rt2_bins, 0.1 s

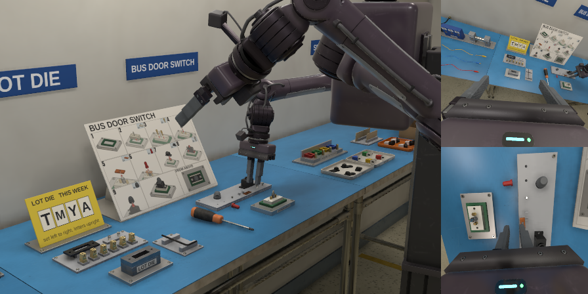R 446 -204 962, 3 16 -99, 98 -19 0, 21. L 256 463 1328, 73 -22 -64, -16 -97 16, 110. Base. Camera -199 1287 1510, 44 -86 -26, -89 -46 0

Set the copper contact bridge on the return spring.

0 132 126 124 121 129 128 207 128 128 128 128 128 128 0 128 128 128
